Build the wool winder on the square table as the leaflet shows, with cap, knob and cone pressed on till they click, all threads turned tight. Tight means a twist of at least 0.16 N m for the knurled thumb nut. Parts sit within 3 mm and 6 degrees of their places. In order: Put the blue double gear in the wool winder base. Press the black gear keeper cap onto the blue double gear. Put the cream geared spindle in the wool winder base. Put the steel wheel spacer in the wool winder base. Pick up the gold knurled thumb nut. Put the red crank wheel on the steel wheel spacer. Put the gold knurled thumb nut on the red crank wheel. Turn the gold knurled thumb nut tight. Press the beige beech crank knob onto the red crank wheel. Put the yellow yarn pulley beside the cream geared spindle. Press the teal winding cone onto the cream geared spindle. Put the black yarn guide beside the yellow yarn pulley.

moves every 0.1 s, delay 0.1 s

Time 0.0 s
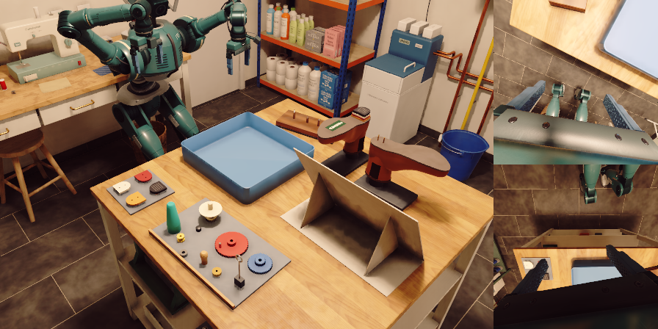C537 R408661629500600500558500582110e336624641 L494684674500600500441500419110e489642748

hold
R500498500 L500498500
R500493500e500493500 L500493500e500493500
R500486500e500485500 L500486500e500485500
R500480500e500480500 L500480500e500480500
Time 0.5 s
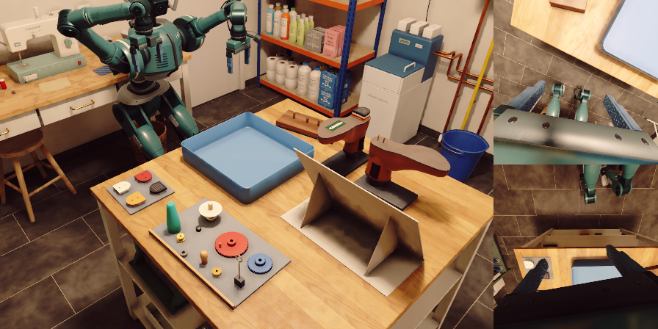C537 R408659629500600500558500582110e336623641 L494682674500600500441500419110e489641748

R500475500e501478501 L500476500e499479499
R500475500e501478501 L500476500e499479499
R500478500e500479500 L500477500e499479500
R500480500e500480500 L500479500e500479500
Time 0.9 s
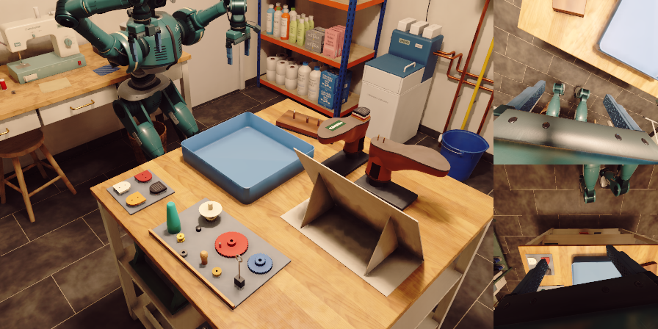C537 R408649629500600500558500582110e337614642 L494672674500600500441500419110e489632748

R500480500e500480500 L500480500e500480500
R500480500e500480500 L500481500e500480500
R500481500e500480500 L500481500e500480500
R500481500e500480500 L500480500e500480500
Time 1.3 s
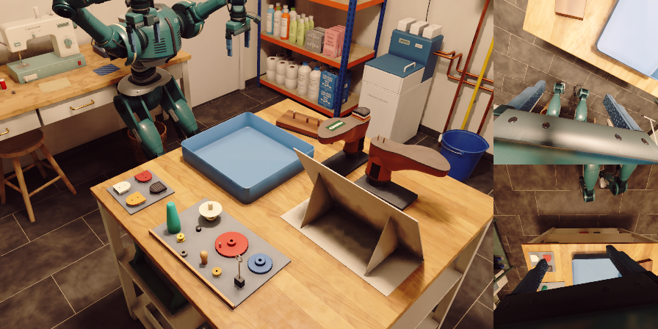C537 R408640629500600500558500582110e337605642 L494663674500600500441500419110e489623748

R500480500e500480500 L500480500e500480500
R500480500e500480500 L500481500e500480500
R500482500e500481499 L500482500e501481500
R500485500e499481499 L500484500e502482501
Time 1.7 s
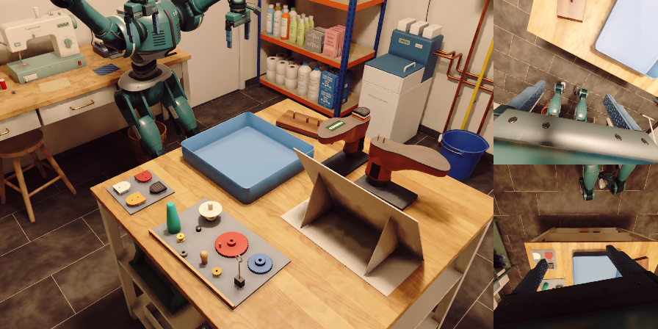C537 R408631629500600500558500582110e337596642 L494654674500600500441500419110e489614748

R500490500e499486499 L500490500e502486501
hold
R500500500
hold
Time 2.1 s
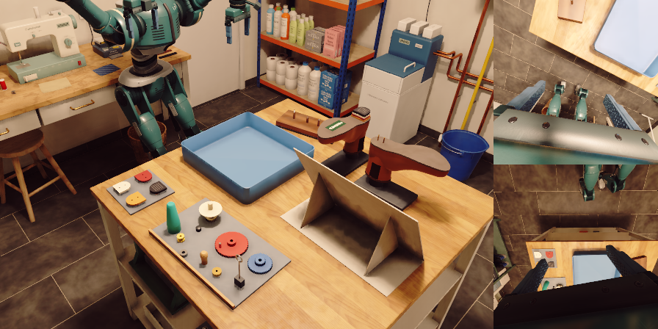C537 R408628629500600500558500582110e336590641 L494651674500600500441500419110e489608748

L500499500
hold
R496502499500501500460
R488508497500505500460
R477515496500509500460
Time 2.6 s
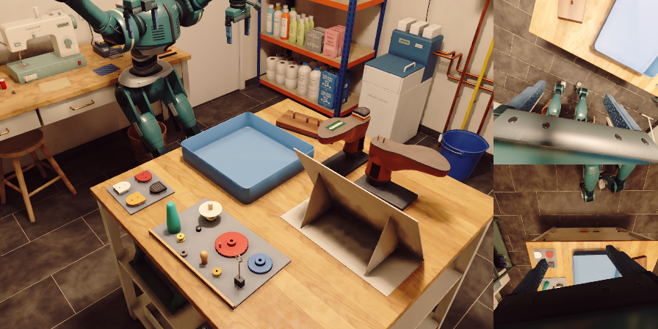C537 R408628628500600500558500581107e336591641 L494651674500600500441500419110e489609748

R468521494500512500460
R462526493500514500460
R459527493500516500466e463535497
R459527493500516500500e464529508
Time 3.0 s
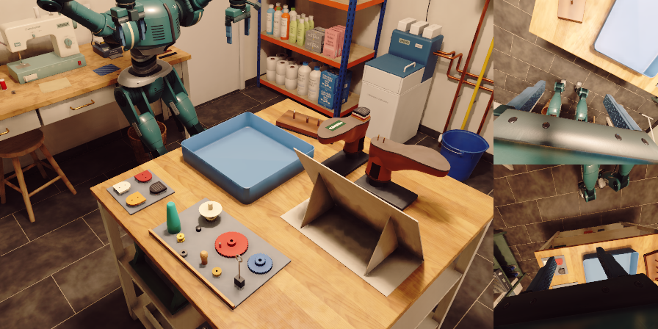C537 R395637626500600500572500570071e323601639 L494651674500600500441500419110e489609748

R459528493500515501500e466520520
R459528493500515501500e468511530
R458527492500516501500e470509533
R457527492500516501500e473510533
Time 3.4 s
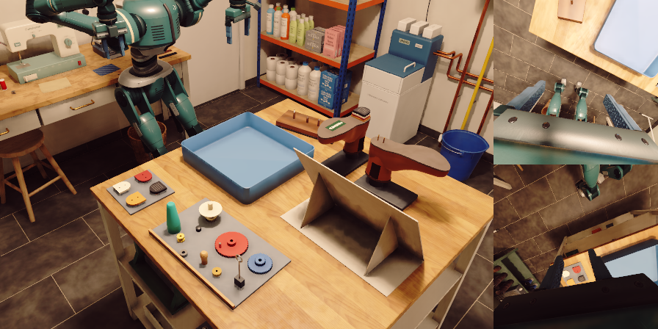C537 R377649623501600500586499551046e307611647 L494651674500600500441500419110e489609748

R458527492500516501500
R461525493499515501500e481513528
R468520494499512501500
R477514495500509501500
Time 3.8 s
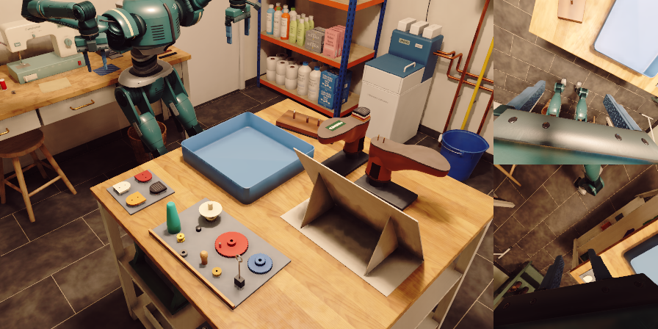C537 R359661620501600500596499529046e297616660 L494651674500600500441500419110e489608748

R489507498
R497501499
hold
hold
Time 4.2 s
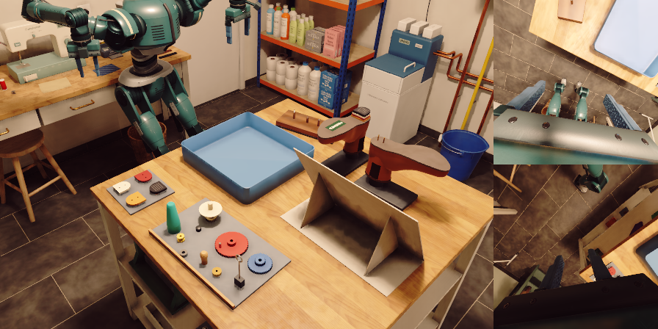C537 R353665618500600500598500522046e295618665 L494651674500600500441500419110e489608748

B500499501
B500496507
B500491516
B499485526
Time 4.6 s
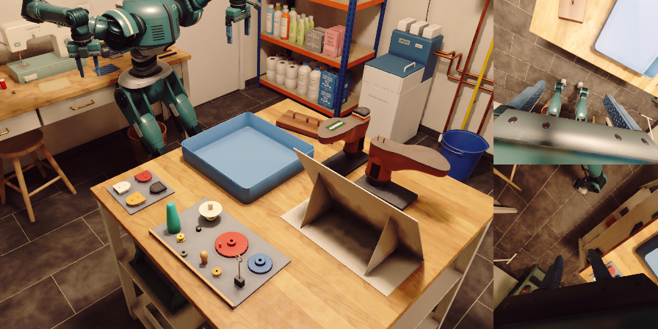C537 R354665617500600500597500523046e295618663 L494651674500600500442500418110e489608748

B499480534
B499476542
B500472548
B500468554
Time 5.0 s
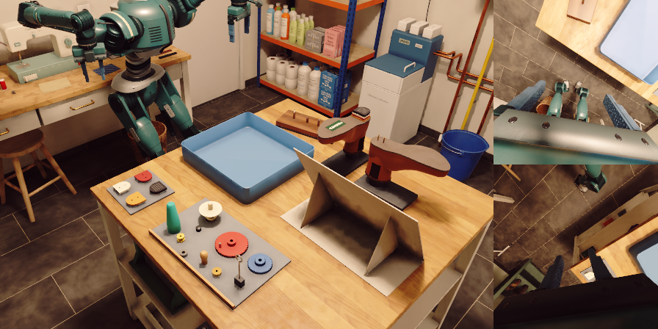C537 R363665607500600500594500534046e298618648 L495651679500600500452500412110e483608752

B500466558
B500465561
B500464562
B500464562
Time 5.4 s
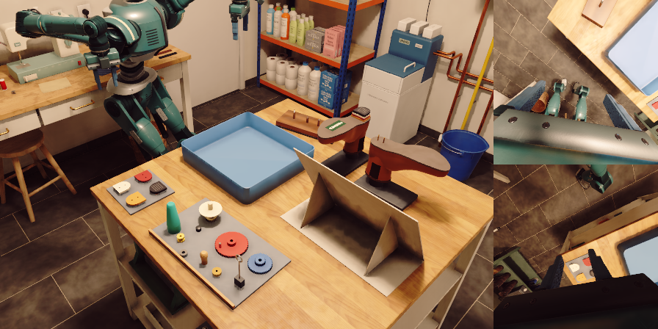C537 R379665592500600500586500550046e308618622 L496651687500600500468500405110e471608756

B500465560
B500468557
B500470552
R500500501 B500473546
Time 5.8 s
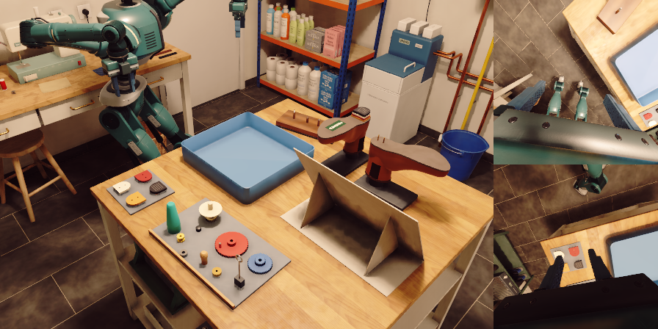C537 R397665581500600500576500565046e322618597 L496651695500600500486500401110e458608759

B499477539
B499482532
B499487523
B500493513
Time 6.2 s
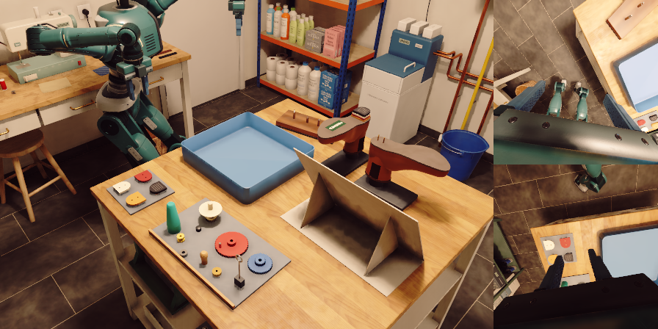C537 R409665575500600500568500573046e335618582 L494651700500600500497500400110e449608759

B500497505
B497498503
B492496506
B486493511
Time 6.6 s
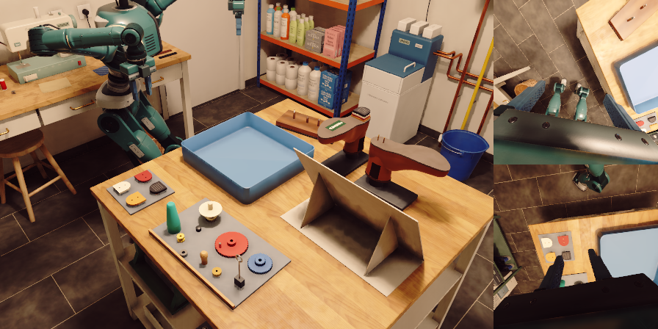C537 R411665575500600500567500574046e337618579 L494651701500600500499500400110e447608759

B481490516
B476486520
B472483524
B467481528
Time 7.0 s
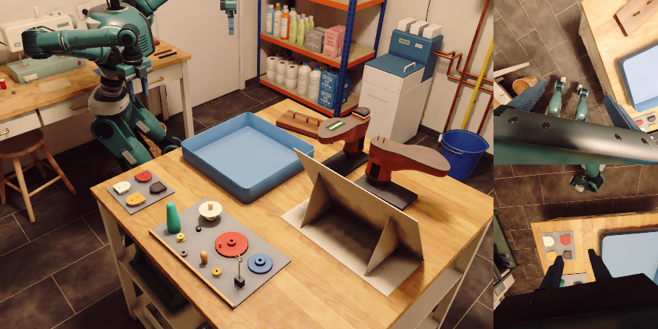C537 R408665572500600500563500578046e335618573 L484651703500600500504500400110e436608758

B463479532
B459477535
B456474538
B452472542
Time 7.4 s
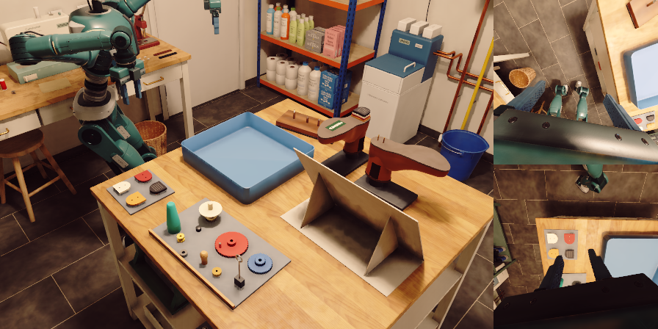C537 R404665567500600500555500584046e330618561 L466651705500600500514500401110e414608755

B449470545
B446468546
B444466548
B442465550
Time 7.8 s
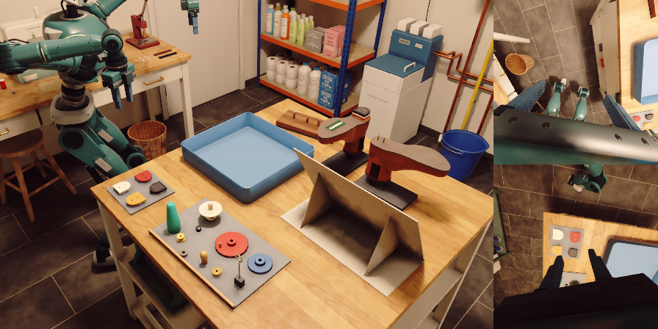C537 R398665559500600500543500590046e326618544 L441651704500600500528500404110e383608748

B440464552
B439463553
B438463554
B438463554
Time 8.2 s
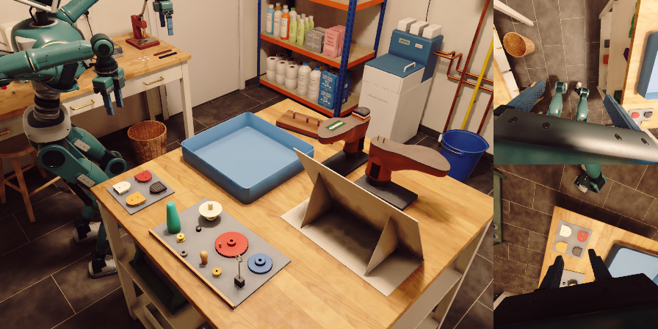C537 R393665549500600500528500596046e325618523 L412651699500600500543500410110e349608733

B438462554
B438462554
B438463554
B439464553
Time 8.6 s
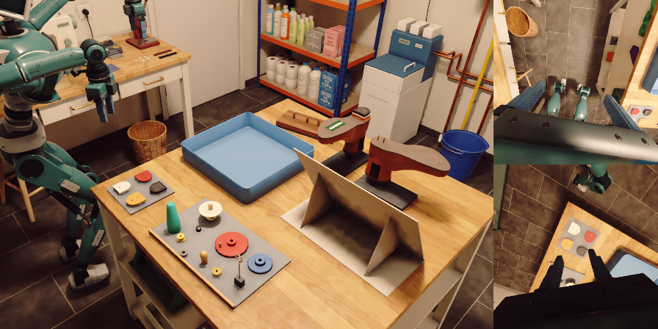C537 R390665538500600500511500599046e327618501 L384651689500600500557500418110e316608712

B441465551
B443466549
B446468547
B448469545
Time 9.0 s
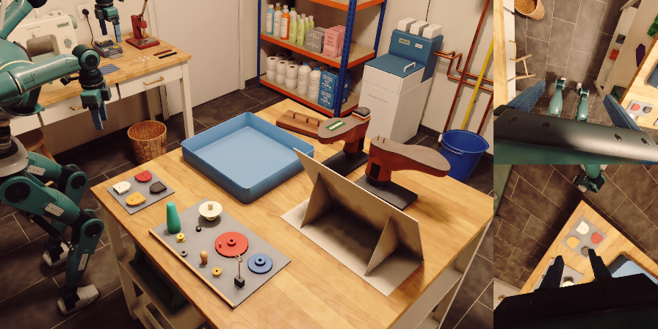C537 R388665527500600500496500600046e332618481 L359651675500600500569500428110e288608687

B451471543
B454473540
B458476536
B462478532
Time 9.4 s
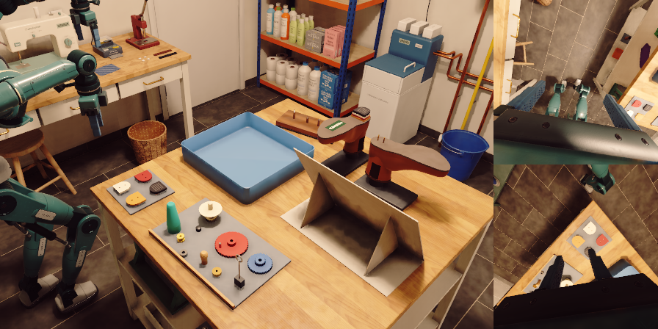C537 R389665518500600500483500599046e339618464 L340651661500600500578500437110e268608664

B466481529
B470483526
B475486522
B480489517
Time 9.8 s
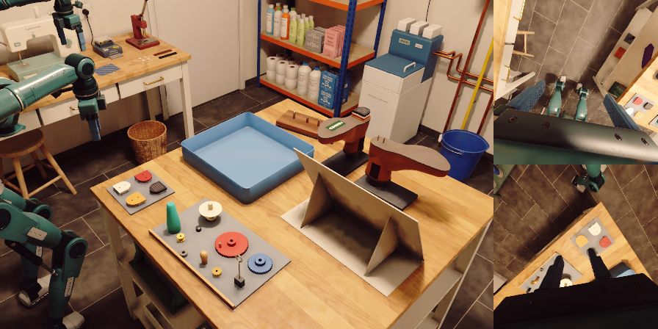C537 R389665512500600500475500597046e345618454 L329651651500600500583500444110e256608646

B485492513
B489494509
hold
B498498502
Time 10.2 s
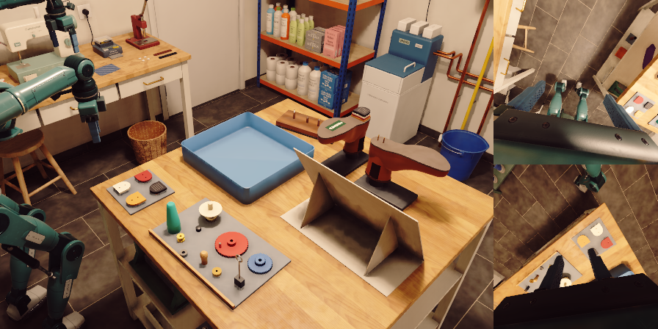C537 R390665510500600500471500596046e348618449 L324651646500600500585500447110e251608637

B497496505
B493491510
B489486514
B486481518
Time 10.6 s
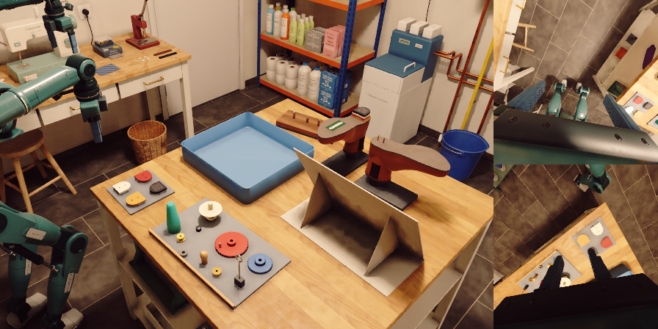C537 R391665510500600500469500595046e350618448 L323651645500600500586500449110e250608634

B483478523
B480474527
B478471530
B476468532
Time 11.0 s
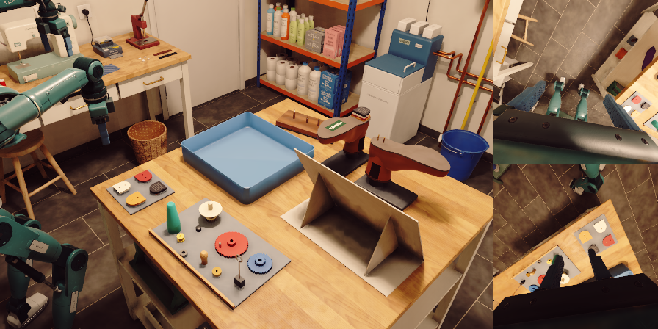C537 R398665507500600500462500593046e360618443 L320651637500600500589500455110e248608622

B475466535
B474464537
B473463538
B472462539
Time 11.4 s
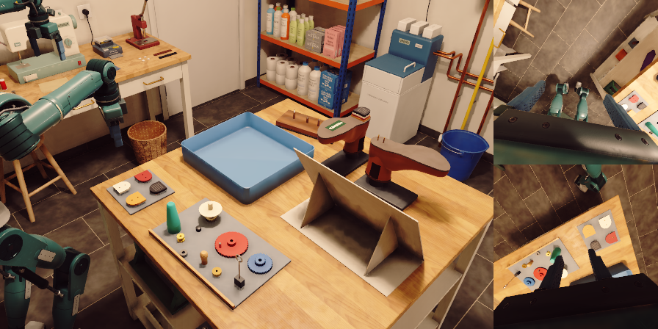C537 R407665504500600500453500588046e376618436 L316651624500600500594500465110e246608603

B472462539
B472462539
B473463538
B474464536
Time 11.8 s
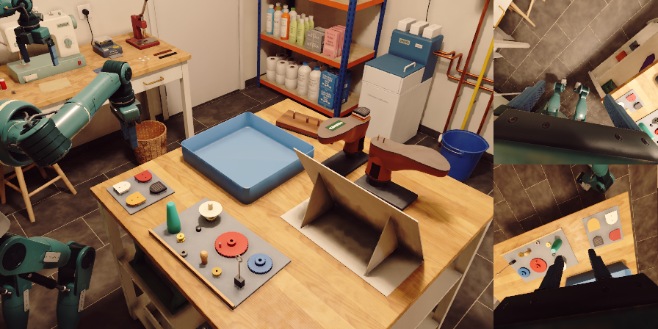C537 R418665502500600500442500582046e396618431 L313651611500600500597500477110e246608581

B476467534
B477470532
B479473529
B482476525
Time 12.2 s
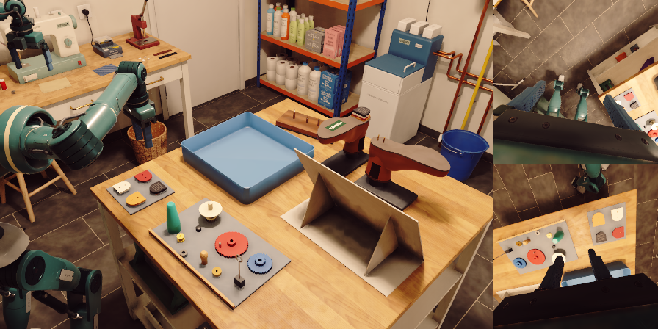C537 R428665502500600500434500575046e413618429 L312651599500600500599500487110e249608562

B485479521
B488484516
B491488512
B494493508
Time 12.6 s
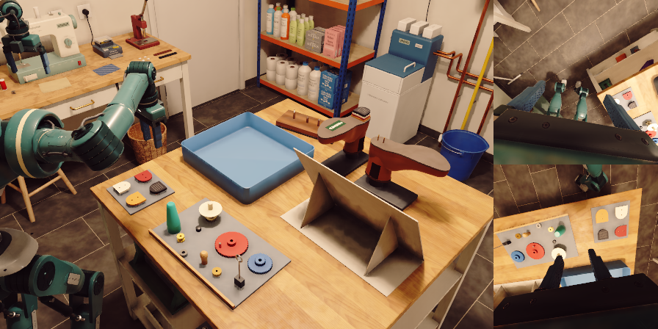C537 R434665502500600500430500571046e424618428 L313651592500600500600500493110e251608550

hold
hold
hold
hold
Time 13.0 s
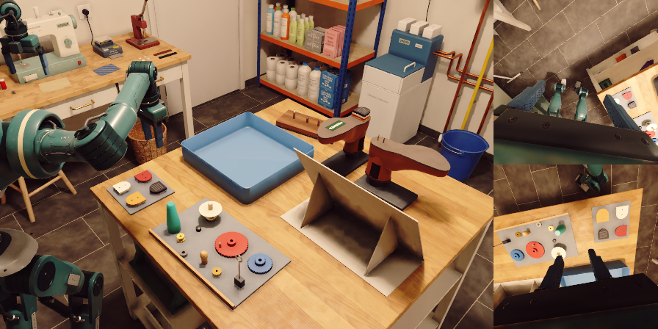C537 R434665502500600500429500571046e426618428 L312651591500600500600500494110e252608547

hold
R509507494500504500500
R518514488500509500500
R527520481500513500500e494511487
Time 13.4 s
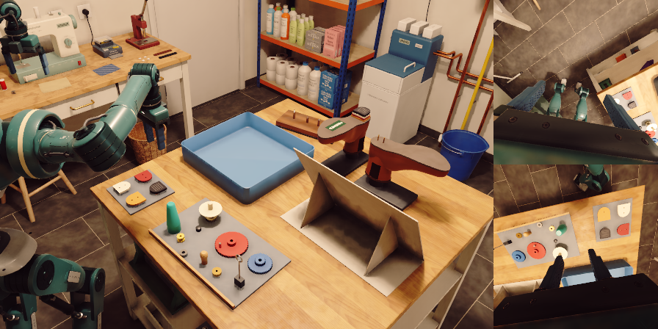C537 R437667500500600500432500574046e426618427 L312651591500600500600500494110e252608547

R532525478500515500500e496517486
R535527476500517500500e495513488
R536528476500518499500
R536528475500518499500
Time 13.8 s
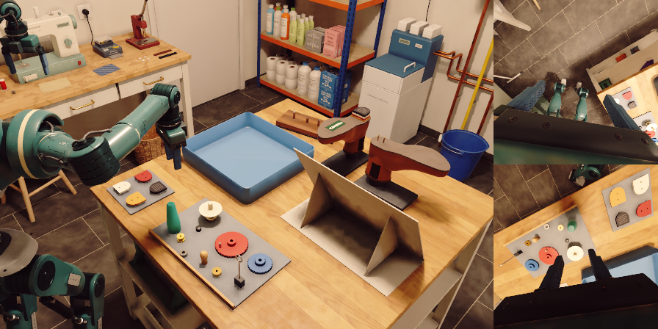C537 R451678491499600500452499588046e423623422 L312651591500600500600500494110e252608547

R536528475499517499500
R537528475499517499500
R536528476500518499500
R536527476500518499500
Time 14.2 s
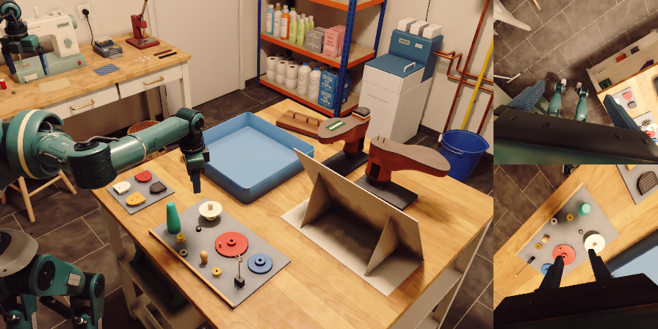C537 R467691480500600500477500597046e423625420 L312651591500600500600500494110e252608547

R536527476500517500500
R536528476500517500500
R536528476500518499500
R536527476500518499500
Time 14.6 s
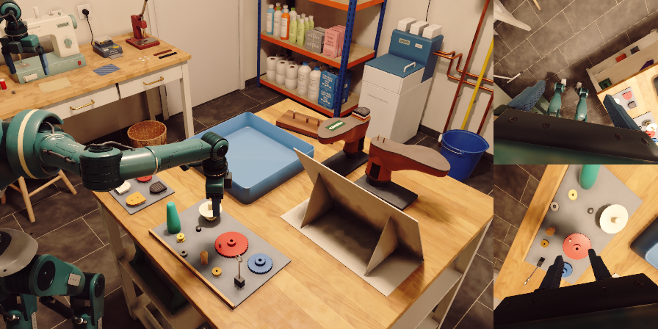C537 R482703469499600500503500600046e426629423 L312651591500600500600500494110e252608547

R536527476500518499500
R537528476499517499500
R537527477499517499500
R535526478500517499500
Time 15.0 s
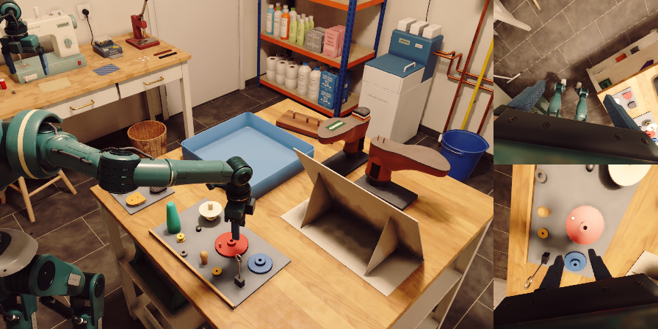C537 R498715458499600500530500595046e433635428 L312651591500600500600500494110e252608547

R532524480500516499500
R525518485500512499500
R517512491500508500500
R509506496500504500500
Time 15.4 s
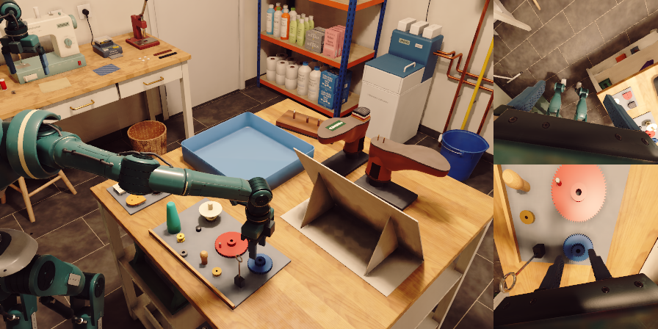C537 R511725450500600500549500587046e440645438 L312651591500600500600500494110e252608547

R503501499
hold
hold
R500504501500503499500
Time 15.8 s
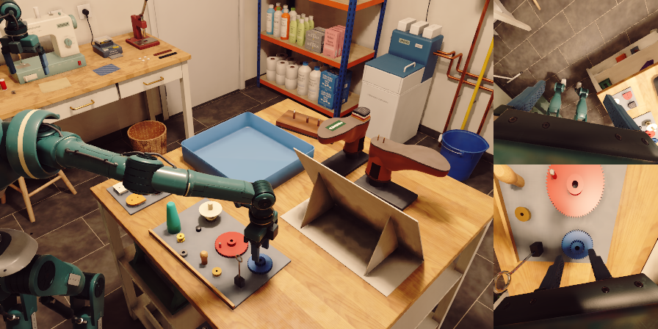C537 R512726449500600500551500586046e441647441 L312651591500600500600500494110e252608547

R500507501501505499500
R500510502501507500500
R501512502501508500500
R501514502500506500500
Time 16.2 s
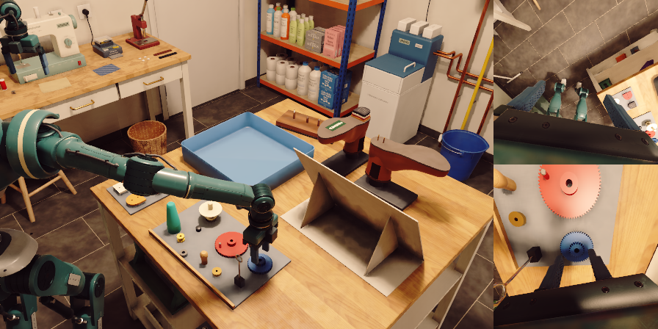C537 R512729450500600501558499581046e442648441 L312651591500600500600500494110e252608547

R500515500500503500500
R500513501
R500509500500501500500
R500505500
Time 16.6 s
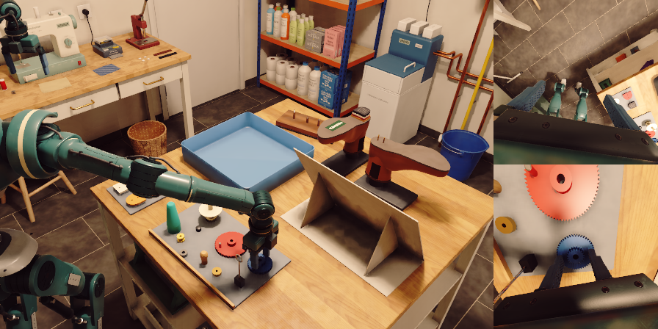C537 R512735450500600501562499579046e442652444 L312651591500600500600500494110e252609547

hold
hold
R500500500500500500460
R500500500500500500460
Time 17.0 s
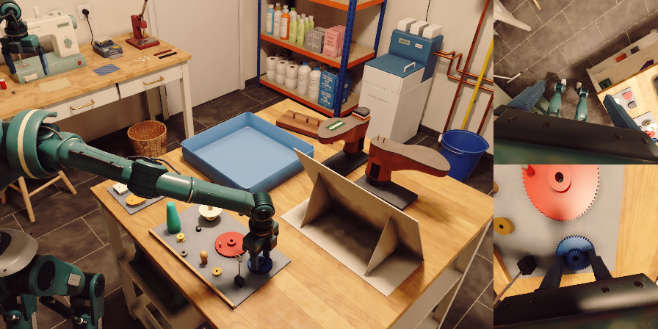C537 R512736450500600501562499578046e443653444 L312651591500600500600500494110e252608547

R500500500500500500460
hold
hold
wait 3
R499488502
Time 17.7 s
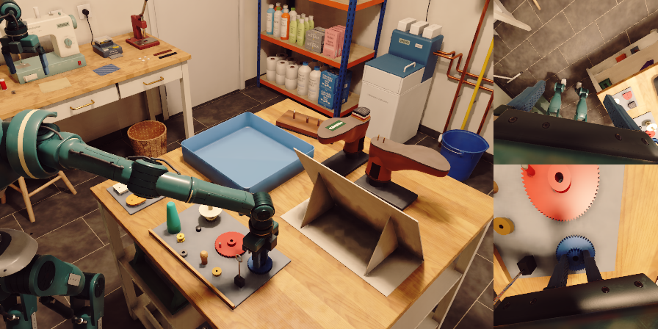C537 R512736450500600501562499578028e443653444 L312651591500600500600500494110e252608547

R497476505
R491473515500501500500e493479484 Le500500500
R485477528500502500500
R480482538500503500500
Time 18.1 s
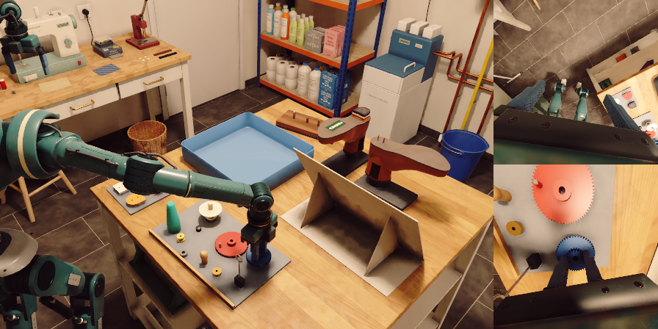C537 R510728453500600501563499578028e441647440 L312651591500600500600500494110e252609547

R477486543501504500500
R476488545501504500500
R476488546500504500500
R476488546500504500500e502494505
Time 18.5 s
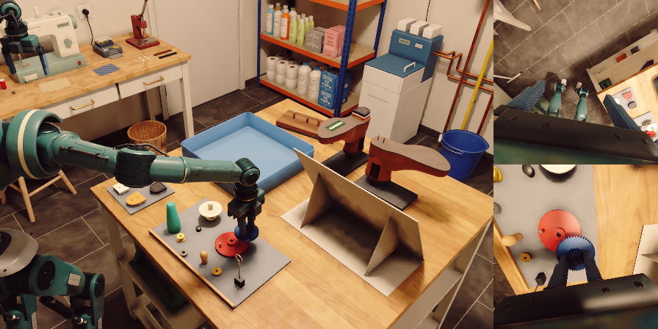C537 R501721471501600501567499574028e439638438 L312651591500600500600500494110e252609547

R476488546501504501500
R476488546501504501500
R476490546500504500500
R476494547500504500500
